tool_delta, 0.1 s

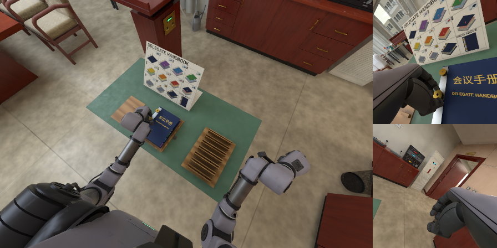R 440 584 82, 37 91 17, 83 -40 37, 15, tips 15 31 125, 22 61 125, 5 62 125, -12 62 121, -31 63 110. L -229 724 342, 4 100 2, 3 2 -100, 13, tips 17 -30 124, 22 -61 126, 5 -56 124, -12 -43 56, -28 -40 51. Base. Camera 807, 0 92 39, 100 0 0

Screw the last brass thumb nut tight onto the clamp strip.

R499501500500500500500t500500500i500500500m500501500r500499500l500500500 L502501501500501509487t506457478i498527487m500515492r500500500l500500500 B500500500
